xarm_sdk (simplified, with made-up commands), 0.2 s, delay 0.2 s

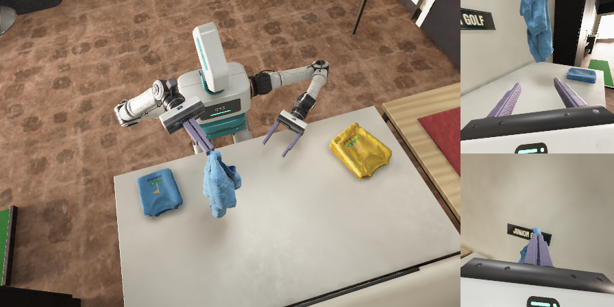R 588 -101 640, 94 33 -4, 33 -94 0, 3. L 423 174 232, 58 -78 -22, -79 -61 8, 89. Base. Camera 1013 -99 1344, -49 7 -87, 26 96 -7
right.set_servo_cartesian([588.1, -101.1, 640.1, -177.9, -87.4, 17.2])
right.set_gripper_position(18)
left.set_servo_cartesian([423.1, 174.3, 231.7, 159.5, -76.3, -32.4])
left.set_gripper_position(592)
base.move(0.0, 0.0, 0.0)

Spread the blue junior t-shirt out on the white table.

right.set_servo_cartesian([571.1, -88.5, 666.3, 55.0, -89.9, 145.5])
right.set_gripper_position(30)
left.set_servo_cartesian([415.2, 174.4, 232.7, 178.4, -78.4, -54.8])
base.move(-0.2, 0.0, 0.0)
